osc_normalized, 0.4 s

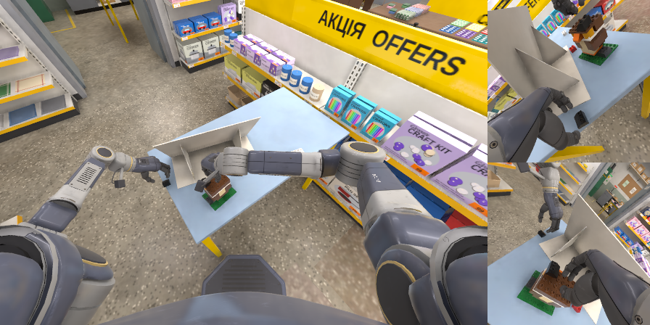R 429 113 932, 0 0 -100, 72 70 0, 16, tips 15 31 124, 24 62 125, 6 62 125, -10 40 66, -21 40 59. L 487 375 822, 0 0 -100, -49 87 0, 46, tips 15 -16 124, 23 -78 125, 6 -77 125, -10 -40 66, -21 -39 60. Base. Head 0 56. Camera 105 2 1512, 56 0 -83, 0 -100 0

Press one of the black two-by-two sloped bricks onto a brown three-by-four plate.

[0.012, -0.123, -0.011, 0.000, 0.000, 0.000, 0.82, 0.000, 0.016, -0.003, -0.003, -0.006, -0.004, 0.000, -0.012, -0.004, 0.000, 0.000, 0.000, 0.000, 0.000, 0.000, 0.000, 0.000, 0.000, 0.000, 0.000, 0.000, 0.03, 0.000, 0.000, 0.000, 0.000, 0.000, 0.000, 0.000, 0.000, 0.000, 0.000, 0.000, 0.000, 0.000, 0.000, 0.000, 0.000, 0.000, 0.000, 0.000, 0.000]
